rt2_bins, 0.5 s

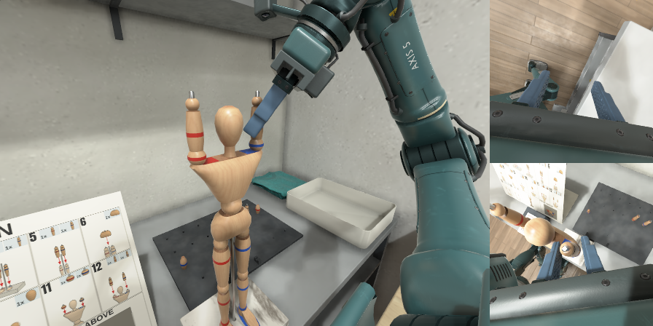R 322 -267 414, 43 36 -83, 63 -78 -1, 31. L 182 511 101, 1 0 -100, 99 10 1, 66. Base. Head -40 20. Camera 101 -60 464, 72 -60 -34, -64 -77 0

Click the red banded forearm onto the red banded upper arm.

0 101 95 136 128 128 120 184 128 128 128 128 128 128 103 128 128 128 128 128
